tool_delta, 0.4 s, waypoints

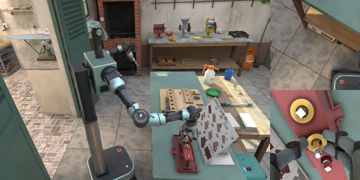R 313 962 873, -5 100 1, -91 -5 41, 21, tips 0 -19 144, 12 19 146, -12 20 146. L -36 847 1927, 40 90 18, 41 0 -91, 126, tips 0 75 145, 12 -74 147, -12 -74 147. Base. Camera 1100, -2 53 85, 100 4 0

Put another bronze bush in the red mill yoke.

R500500500500501500501t500498500i500502500m500502500 L500500500 B501500500
